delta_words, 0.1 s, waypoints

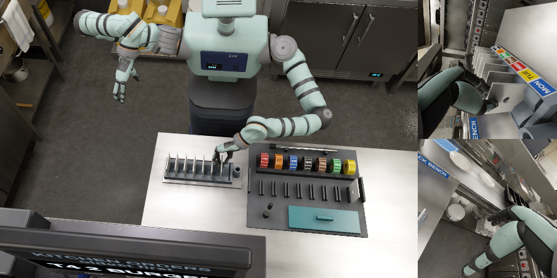R -258 886 697, 0 100 0, -45 0 -89, 81, tips 13 -10 103, 18 89 104, 3 90 105. L 50 1153 553, -13 87 -48, 99 10 -8, 0, tips 13 -32 104, 20 -44 106, 6 -45 105. Base. Camera 1249, 0 87 50, 100 0 0

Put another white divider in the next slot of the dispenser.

R left 1 near 1 L down 7 tipaway 0 open 1t500501500i500499500m500499500 B500499500
